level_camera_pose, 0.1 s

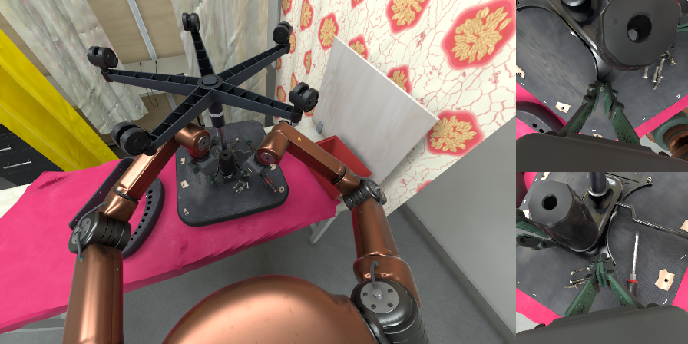R -57 705 487, -38 88 28, 59 0 81, 0. L -187 703 448, 0 100 8, 71 6 -70, 11. Camera 796, 0 82 57, 100 0 0
R486676372462588528559500581000 L453676362500600508571506430011

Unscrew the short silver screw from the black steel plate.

R486678372462588528559500580000 L453675362500600508571506430021
